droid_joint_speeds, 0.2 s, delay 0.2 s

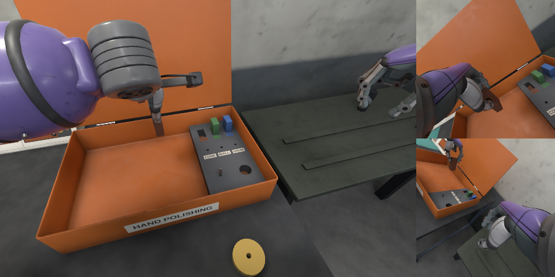R joints 148 97 -95 111 103 -77 -13, 415 -402 242, 0 0 -100, 88 48 0, 31, tips 15 24 125, 23 70 126, 6 69 125, -10 40 66. L joints 119 28 -85 113 43 -92 84, 562 25 190, 21 3 -98, -98 -5 -21, 30, tips 15 -23 124, 24 -68 125, 7 -69 125, -10 -43 56. Torso joints 389. Base. Head -12 44. Camera 180 -17 452, 70 -15 -69, -21 -98 0

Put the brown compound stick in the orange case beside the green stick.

[-0.01, 0.01, -0.01, 0.00, 0.00, 0.01, -0.01, 0.68, 0.000, 0.000, 0.000, 0.000, 0.000, 0.000, 0.000, 0.000, 0.000, 0.000, 0.000, 0.000, -0.05, -0.56, -0.08, -0.73, -0.12, 0.20, -0.08, 0.84, 0.000, 0.000, 0.000, 0.000, 0.000, 0.000, 0.000, 0.000, 0.000, 0.000, 0.000, 0.000, 0.005, 0.000, 0.000, 0.00, 0.00, 0.00]
